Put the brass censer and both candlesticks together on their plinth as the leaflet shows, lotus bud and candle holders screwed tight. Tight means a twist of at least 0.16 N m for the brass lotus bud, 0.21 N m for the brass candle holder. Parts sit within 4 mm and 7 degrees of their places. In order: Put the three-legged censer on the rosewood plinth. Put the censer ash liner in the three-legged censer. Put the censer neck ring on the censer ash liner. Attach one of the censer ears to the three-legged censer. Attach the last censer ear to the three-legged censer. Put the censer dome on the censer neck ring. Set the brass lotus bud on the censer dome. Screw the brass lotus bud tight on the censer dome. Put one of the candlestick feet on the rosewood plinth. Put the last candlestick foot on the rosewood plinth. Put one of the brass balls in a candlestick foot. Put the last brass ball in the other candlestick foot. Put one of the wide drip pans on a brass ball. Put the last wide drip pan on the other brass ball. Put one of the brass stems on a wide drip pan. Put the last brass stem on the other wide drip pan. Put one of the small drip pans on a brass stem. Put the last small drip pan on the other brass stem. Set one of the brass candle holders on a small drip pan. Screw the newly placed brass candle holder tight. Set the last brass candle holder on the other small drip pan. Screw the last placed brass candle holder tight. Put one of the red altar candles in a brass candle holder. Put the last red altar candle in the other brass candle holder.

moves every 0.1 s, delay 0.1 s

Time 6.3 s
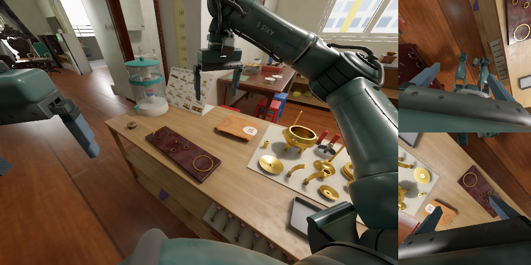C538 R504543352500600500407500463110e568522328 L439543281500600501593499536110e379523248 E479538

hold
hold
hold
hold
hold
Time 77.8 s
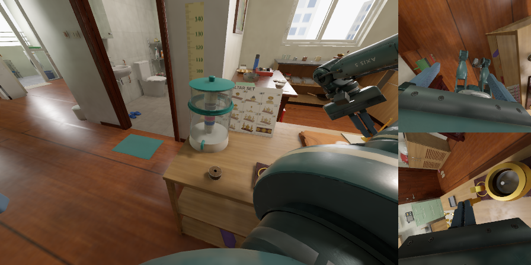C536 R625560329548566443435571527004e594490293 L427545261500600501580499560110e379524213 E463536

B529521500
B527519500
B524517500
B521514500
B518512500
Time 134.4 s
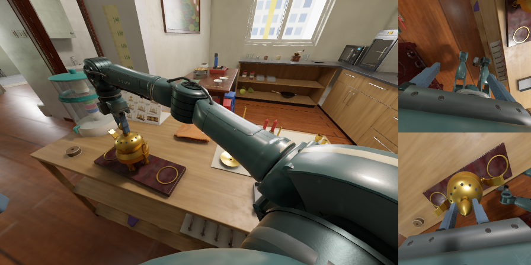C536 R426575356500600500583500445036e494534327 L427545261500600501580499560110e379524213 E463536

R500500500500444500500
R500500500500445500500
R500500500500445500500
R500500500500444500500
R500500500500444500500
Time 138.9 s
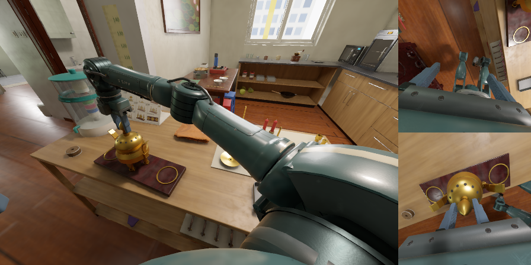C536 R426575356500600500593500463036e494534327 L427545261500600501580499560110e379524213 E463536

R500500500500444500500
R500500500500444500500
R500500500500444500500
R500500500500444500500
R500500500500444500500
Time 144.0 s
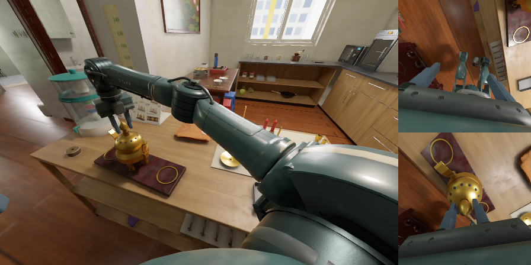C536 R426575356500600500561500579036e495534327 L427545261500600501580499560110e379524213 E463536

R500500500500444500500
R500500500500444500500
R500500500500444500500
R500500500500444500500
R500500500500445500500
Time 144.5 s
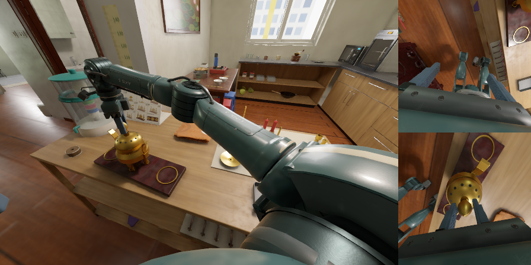C536 R426575356500600500459500591036e495534327 L427545261500600501580499560110e379524213 E463536

R500500500500446499500
R500500500500455499500
R500500500500467500500
R500500500500482500500
R500500500500494500500
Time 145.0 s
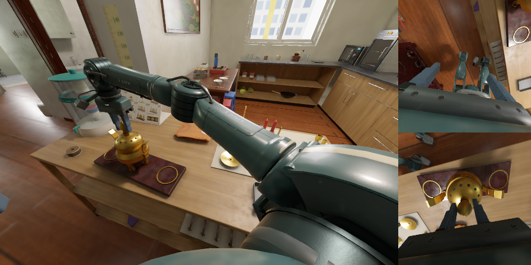C536 R426575356500600500403500525036e495533327 L427545261500600501580499560110e379524213 E463536

hold
hold
R500500501500513500487
R500501501500528500500
R500501500500541500500
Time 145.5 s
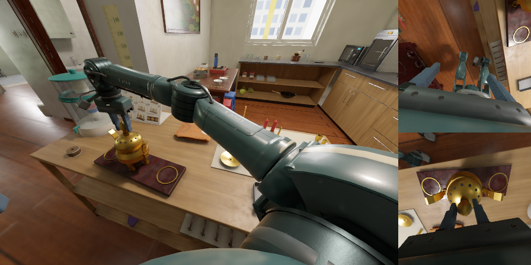C536 R426575356500600500404500528035e494533327 L427545261500600501580499560110e379524213 E463536

R500501500500551500500
R500502500500555500500
R500502500500556501500
R500502500500556501500
R500502500500557500500
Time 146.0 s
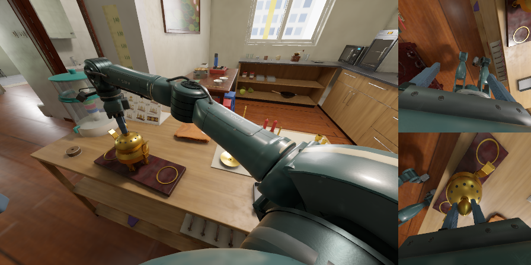C536 R426575356500600500466500594029e494534327 L427545261500600501580499560110e379524213 E463536

R500502500500556500500
R500502500500556500500
R500502500500556500500
R500502501500555500500
R500502501500555500500
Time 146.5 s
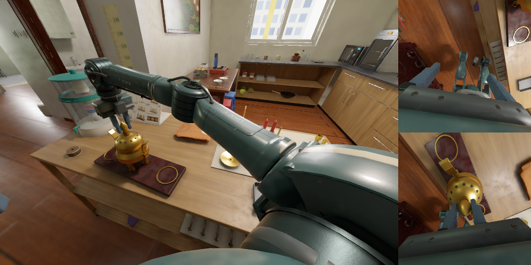C536 R426575356500600500567500574029e495534327 L427545261500600501580499560110e379524213 E463536

R500502501500556500500
R500502501500557500500
R500502500500556500500
R500502500500555500500
R500502500500554500500e499505500
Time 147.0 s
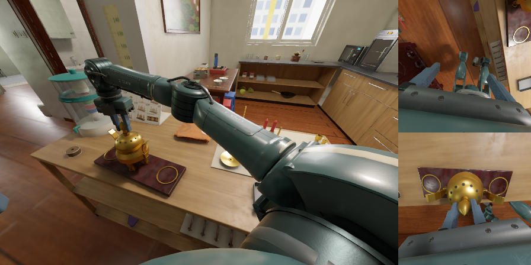C536 R426575356500600500597500477029e494534327 L427545261500600501580499560110e379524213 E463536

R501502500500546500500
R501502500500531500515
R501501500500505500507
R500499500500479500500
R500498500500460500500
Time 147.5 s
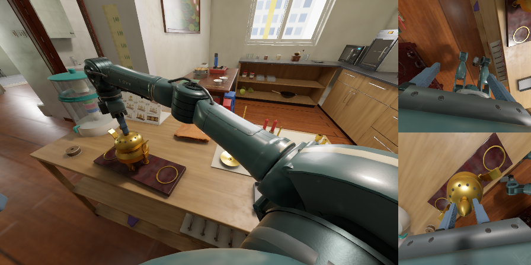C536 R426575356500600500564500423041e495534327 L427544261500600501580499560110e379523213 E463536

R500499500500449499500
R500500500500445500500
R499500500500444500500
R500500501500445500500
R500500500500444500500
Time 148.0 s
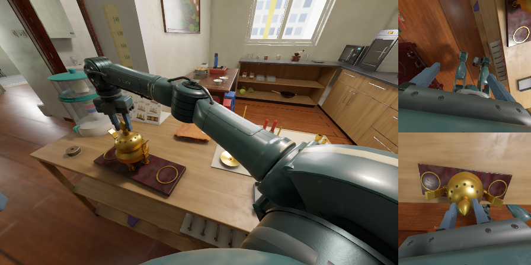C536 R426575356500600500600500505036e494534327 L427544261500600501580499560110e379523213 E463536

R500500500500444500500
R500500500500444500500
R500500500500444500500
R500500500500444500500
R500500500500444500500
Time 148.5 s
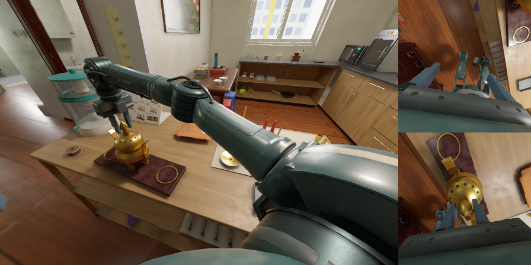C536 R426575356500600500543500590036e494534327 L427544261500600501580499560110e379523213 E463536

R500500500500444500500
R500500500500444500500
R500500500500444500500
R500500500500445500500
R500500500500446500500
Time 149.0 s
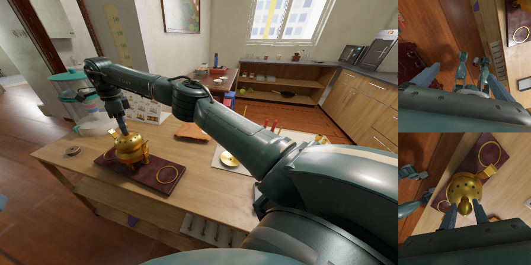C536 R426575356500600500441500581036e495533327 L427544261500600501580499560110e379523213 E463536

R500500500500455499500
R500500501500467499500
R500500500500482500500
R500500500500494500500
hold
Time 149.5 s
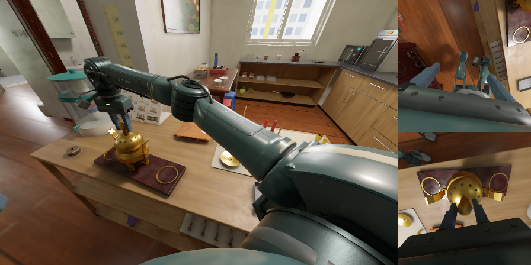C536 R426575356500600500402500521036e495533327 L427544261500600501580499560110e379523213 E463536

hold
R499500500500514500488
R499501501500528500500
R500501501500541500500
R500501501500551500500
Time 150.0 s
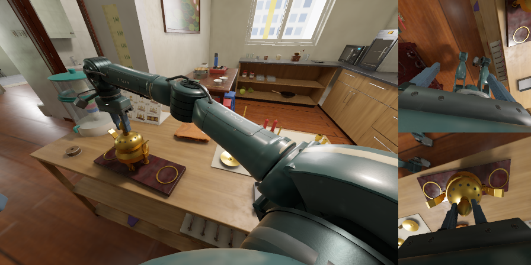C536 R426575356500600500408501540030e494533326 L427544261500600501580499560110e379523213 E463536

R500502501500555500500
R500502501501556500494
R500502501501555500500
R500502501500556500500
R500502501500556501500
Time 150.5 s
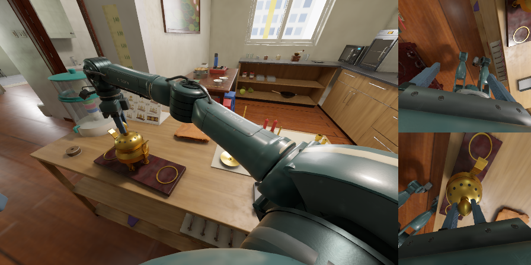C536 R426575356501600500487500599029e494533326 L427544261500600501580499560110e379523213 E463536

R500502501501556500500
R500502501500556500500
R500502501500556500500
R500502501500556500500
R500502501500556500500
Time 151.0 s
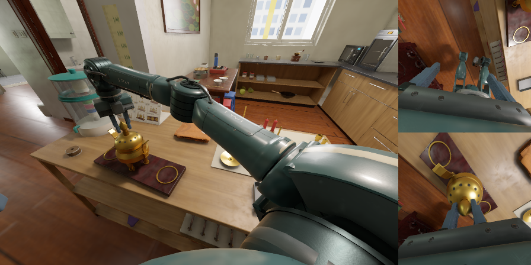C536 R426575356500600500581500558029e494533327 L427544261500600501580499560110e379523213 E463536

R500502501500556500500
R500502501500556500500
R501502501501556500500
R501502500501554500500
R501502500500546500500e500504502
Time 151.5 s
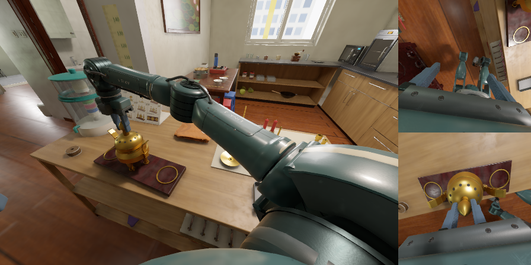C536 R426575356500600500590500457029e494533327 L427544261500600501580499560110e379523213 E463536

R500502500500532500514
R500501500500506500507
R500499500500482500500
R500498500500467500500
R500499500499458500500
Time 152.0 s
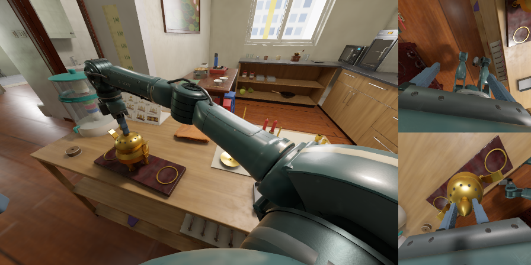C536 R426576356500600500570500429036e494535327 L427545261500600501580499560110e379524213 E463536

R500500500499452500500
R500500500500449500500
R500500500500448500500
R500500500500448500500
R500500500500451500500
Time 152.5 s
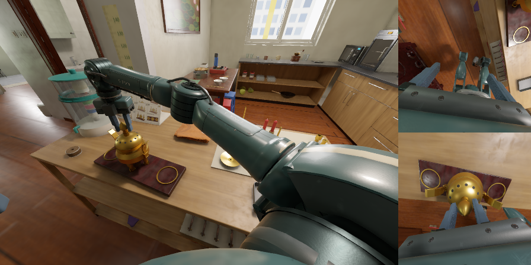C536 R426576356500600500599500512036e494534327 L427545261500600501580499560110e379524213 E463536

R500500500500455500500
R500500500500462500500
R500500500500472500500
R500500500500484500500
hold
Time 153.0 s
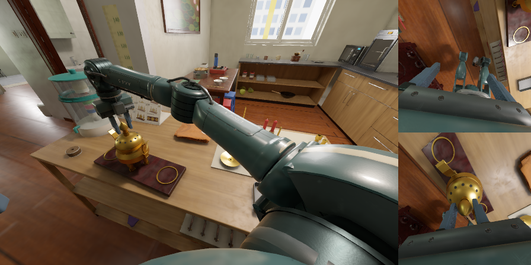C536 R426576356500600500562500579036e494534327 L427545261500600501580499560110e379524213 E463536

hold
R500500500500500500483
hold
hold
hold
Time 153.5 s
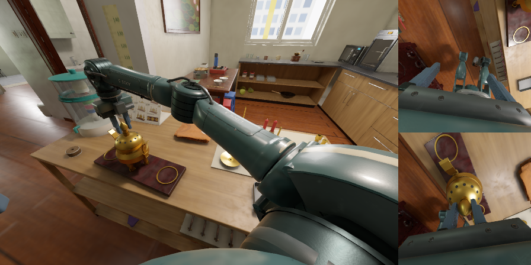C536 R426576356500600500558500581029e494534327 L427545261500600501580499560110e379524213 E463536

R499501500500501500500
R499503500500504500500
R500505500500508500500
R500507500500511500500
R500509500500514500500
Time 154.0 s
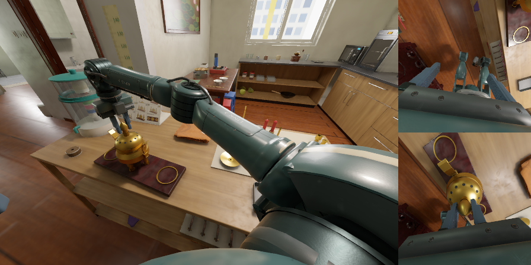C536 R426576356500600500563500578029e494534327 L427545261500600501580499560110e379524213 E463536

R500510500500520500500
R500511500499525500500
R500511500499526499500
R500512499499526499500
R500512499499527499500
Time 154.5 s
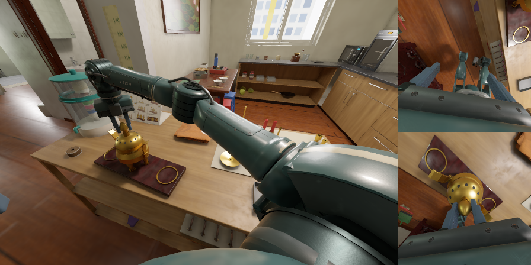C536 R426576356500600500590500544029e494534328 L427545261500600501580499560110e378524213 E463536

R500512499499527499500
R500512499499527499500
R500512500499527500500
R500512500499527500500
R501512500499526499500
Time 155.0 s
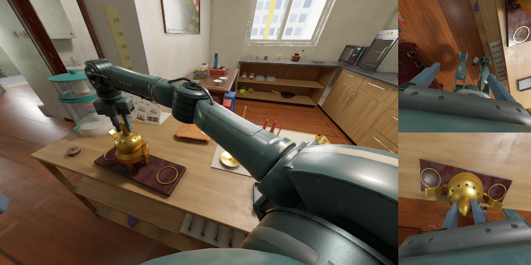C536 R426576356499600500600501500029e495535328 L427545261500600501580499560110e378524213 E463536

R501511500499520499500
R501510500499514499500
R501509501499511499500
R501509501499510499500
R501508501500509499500
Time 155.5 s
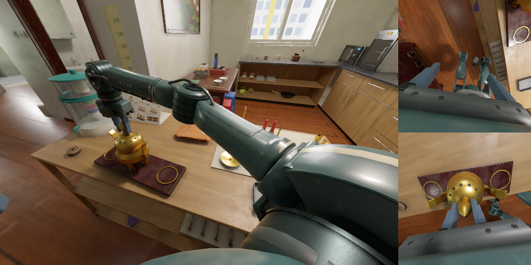C536 R426577356500600500594500467030e495535328 L427545261500600501580499560110e379524213 E463536

R501508501500510499500
R501508501499517500500
R501508501499523500500
R500508501500520500500
R500508501500514499500
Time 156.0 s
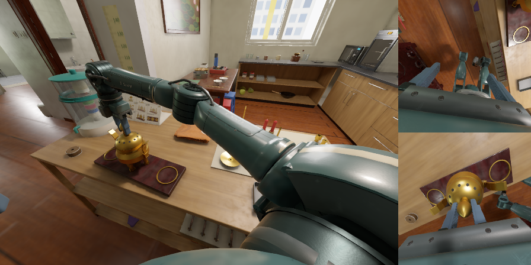C536 R426577356500600500582500443029e495535328 L427545261500600501580499560110e379524213 E463536

R500508501499510499500
R500508501499510500500
R500508501500510500500
R500508501500510500500
R500507501499509500500
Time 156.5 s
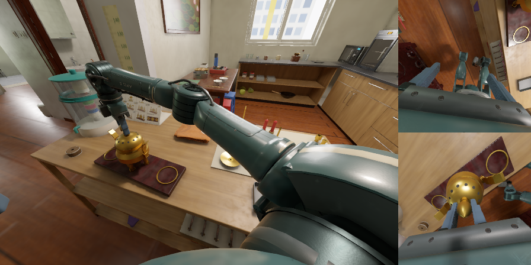C536 R426577356500600500570500428029e495535328 L427545261500600501580499560110e378524213 E463536

R501507501499507499500
R501507500500506499500
R500507500500506500500
R500507501499506500500
R500507501499506500500
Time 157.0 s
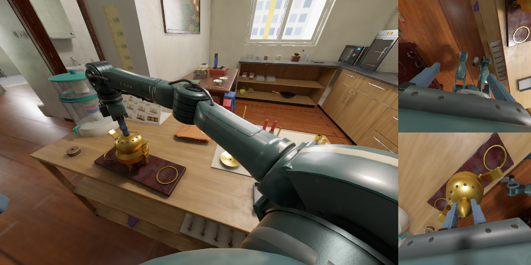C536 R426578356500600500561501421029e495535328 L427545261500600501580499560110e379524213 E463536

hold
hold
R500500501
R500495502500498499515
R500493501500488499507
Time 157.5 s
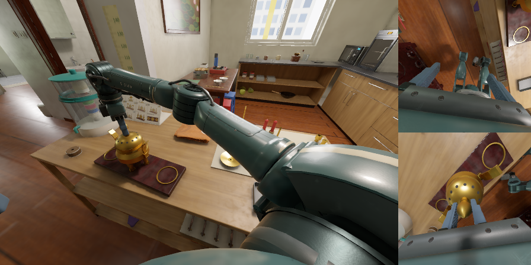C536 R426577356500600500557500418029e495535328 L427545261500600501580499560110e379524213 E463536

R500495499500477500500
R500500500500466500500
R500501501500459500500
R500500500500453500500
R500500500500449500500
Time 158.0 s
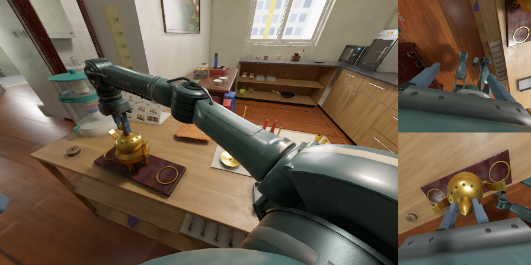C536 R426576356500600500590500455036e494534327 L427545261500600501580499560110e379524213 E463536

R500500500500448500500
R500500500500448500500
R500500500500451500500
R500500500500456500500
R500500500500463500500
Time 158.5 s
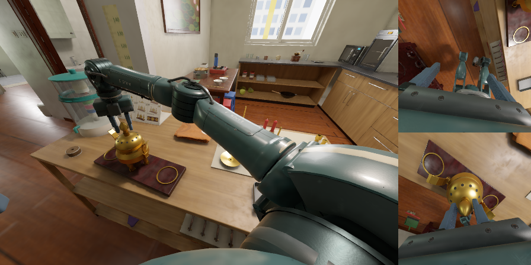C536 R426576356500600500587500549036e495534327 L427545261500600501580499560110e379524213 E463536

R500500500500471500500
R500500500500484500500
hold
hold
R500500500500500500482
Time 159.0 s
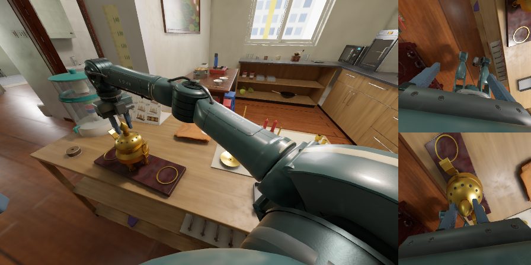C536 R426576356500600500558500581036e495534327 L427545261500600501580499560110e379524213 E463536

hold
hold
hold
R500501500500501500500
R500502500500504500500
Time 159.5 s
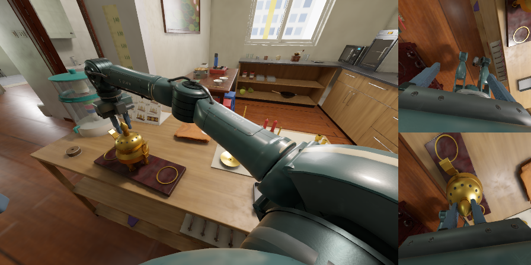C536 R426576356500600500558500581029e495534327 L427545261500600501580499560110e379524213 E463536

R500504500500508500500
R500507500500513500500
R500510500500517499500
R500511500500521499500
R500511500500524499500
